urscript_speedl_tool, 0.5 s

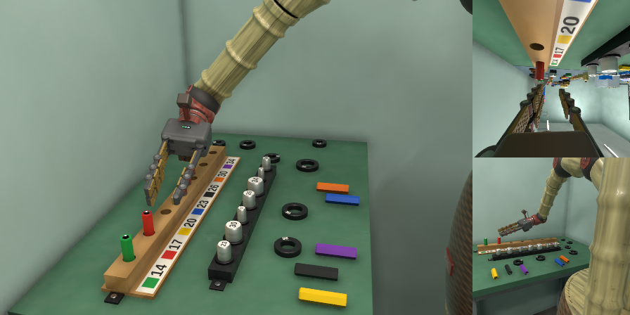R -137 355 673, -19 32 -93, 98 10 -17, 35. Camera 1268, -1 40 92, 100 3 0

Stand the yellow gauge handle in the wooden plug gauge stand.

speedl(in_tool([-0.015, 0.119, 0.049, -0.32, 0.42, -0.49]), a=5)
rq_move(187)
